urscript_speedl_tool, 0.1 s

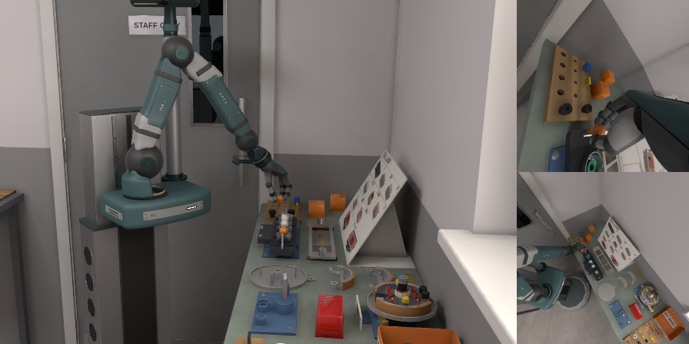R 76 538 1899, 17 97 -19, 76 0 65, 18, tips 15 29 124, 24 61 125, 7 63 125. Base. Camera 627, 0 23 97, 100 -1 0

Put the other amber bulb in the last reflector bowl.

speedl(in_tool([-0.135, -0.049, 0.041, 0.08, 0.07, 0.34]), a=5)
rq_move(246)
set_thumb([0.000, 0.000, 0.000])
set_index([0.000, 0.000, 0.000])
set_middle([0.000, 0.000, 0.000])
set_base([0.000, 0.000, 0.00])
